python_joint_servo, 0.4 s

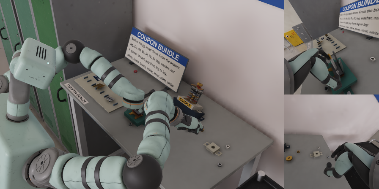R joints 145 91 -117 119 -132 85 -89, 573 -306 154, 29 24 -93, 64 -77 0, 11, tips 14 23 91, 14 56 92, 6 37 62. L joints 134 19 -110 80 -123 117 -41, 575 2 49, 42 0 -91, 1 -100 0, 35, tips 13 -6 93, 12 -72 95, 5 -37 62. Torso joints 121. Base. Camera -45 -854 937, 48 63 -61, 80 -60 0
right.servo_j([2.532, 1.588, -2.037, 2.082, -2.310, 1.483, -1.547])
right.gripper.move(0.011)
right.move_thumb(0.014, 0.023, 0.091)
right.move_index(0.014, 0.056, 0.092)
right.move_middle(0.006, 0.037, 0.062)
left.servo_j([2.345, 0.327, -1.914, 1.394, -2.143, 2.047, -0.714])
left.gripper.move(0.035)
left.move_thumb(0.013, -0.006, 0.093)
left.move_index(0.012, -0.072, 0.095)
left.move_middle(0.005, -0.037, 0.062)
torso.move(0.121)
base.move(0.000, 0.000, 0.000)

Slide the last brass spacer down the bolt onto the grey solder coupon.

right.servo_j([2.374, 1.307, -2.020, 1.893, -2.362, 1.495, -1.258])
left.servo_j([2.451, 0.584, -1.884, 1.701, -2.178, 2.009, -0.783])
left.move_thumb(0.013, -0.007, 0.094)
torso.move(0.119)
